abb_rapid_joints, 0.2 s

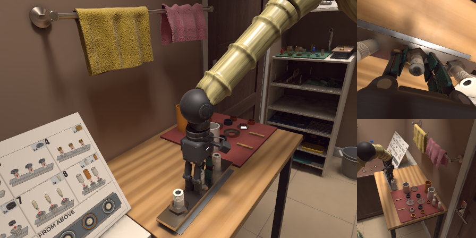R joints 133 4 41 100 -42 -52 63, 702 81 875, 1 0 -100, 8 100 0, 47. Torso joints 499. Camera 444 556 1315, 50 -76 -41, -85 -53 -6
MoveAbsJ [133.1,4.3,41.3,99.6,-42.0,-51.7,62.6], vmax, fine, tool0;
g_MoveTo 47.3;
Set_torso [499.2];

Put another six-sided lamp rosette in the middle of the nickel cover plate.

MoveAbsJ [133.0,4.3,41.2,99.5,-42.0,-51.6,62.6], vmax, fine, tool0;
g_MoveTo 58.4;
